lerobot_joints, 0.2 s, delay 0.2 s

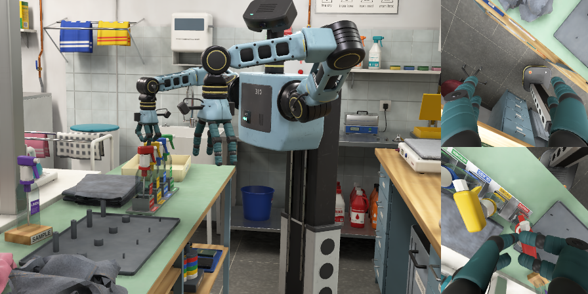R joints 58 110 -63 121 -83 81 99, 318 -463 252, 0 0 -100, -6 100 0, 0, tips 1 1 132, 19 13 105, -19 12 106, -19 -13 106. L joints -14 126 14 105 -56 80 -69, 429 367 362, 0 0 -100, 0 -100 0, 112, tips 19 66 131, 19 -66 131, -19 -66 131, -19 66 131. Torso joints 837. Base. Camera 982 1557 599, -43 -89 -16, -90 43 2
{"right_j1.pos": 57.9, "right_j2.pos": 110.4, "right_j3.pos": -63.0, "right_j4.pos": 121.3, "right_j5.pos": -82.7, "right_j6.pos": 81.5, "right_j7.pos": 99.3, "right_grip.pos": 0, "right_thumb_x.pos": 1.0, "right_thumb_y.pos": 1.4, "right_thumb_z.pos": 132.1, "right_index_x.pos": 18.6, "right_index_y.pos": 13.0, "right_index_z.pos": 105.3, "right_middle_x.pos": -18.6, "right_middle_y.pos": 12.5, "right_middle_z.pos": 105.6, "right_ring_x.pos": -18.6, "right_ring_y.pos": -12.8, "right_ring_z.pos": 105.5, "left_j1.pos": -13.6, "left_j2.pos": 126.2, "left_j3.pos": 14.5, "left_j4.pos": 104.8, "left_j5.pos": -56.2, "left_j6.pos": 79.8, "left_j7.pos": -69.3, "left_grip.pos": 100, "left_thumb_x.pos": 18.6, "left_thumb_y.pos": 66.1, "left_thumb_z.pos": 131.0, "left_index_x.pos": 18.6, "left_index_y.pos": -66.1, "left_index_z.pos": 131.0, "left_middle_x.pos": -18.6, "left_middle_y.pos": -66.1, "left_middle_z.pos": 131.0, "left_ring_x.pos": -18.6, "left_ring_y.pos": 66.1, "left_ring_z.pos": 131.0, "t1.pos": 837.1, "forward.pos": 0.0, "left.pos": 0.0, "turn_left.pos": 0.0}

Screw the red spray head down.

{"right_j1.pos": 58.6, "right_j2.pos": 105.2, "right_j3.pos": -56.6, "right_j4.pos": 119.3, "right_j5.pos": -81.8, "right_j6.pos": 88.6, "right_j7.pos": 101.6, "right_grip.pos": 0, "right_thumb_x.pos": 1.0, "right_thumb_y.pos": 0.3, "right_thumb_z.pos": 131.8, "right_index_x.pos": 18.6, "right_index_y.pos": 13.3, "right_index_z.pos": 106.0, "right_middle_x.pos": -18.6, "right_middle_y.pos": 12.7, "right_middle_z.pos": 106.0, "right_ring_x.pos": -18.6, "right_ring_y.pos": -12.7, "right_ring_z.pos": 105.9, "left_j1.pos": -13.8, "left_j2.pos": 126.2, "left_j3.pos": 14.6, "left_j4.pos": 104.6, "left_j5.pos": -56.2, "left_j6.pos": 79.8, "left_j7.pos": -69.3, "left_grip.pos": 100, "left_thumb_x.pos": 18.6, "left_thumb_y.pos": 66.1, "left_thumb_z.pos": 131.0, "left_index_x.pos": 18.6, "left_index_y.pos": -66.1, "left_index_z.pos": 131.0, "left_middle_x.pos": -18.6, "left_middle_y.pos": -66.1, "left_middle_z.pos": 131.0, "left_ring_x.pos": -18.6, "left_ring_y.pos": 66.1, "left_ring_z.pos": 131.0, "t1.pos": 837.0, "forward.pos": 0.1, "left.pos": 0.2, "turn_left.pos": 0.0}
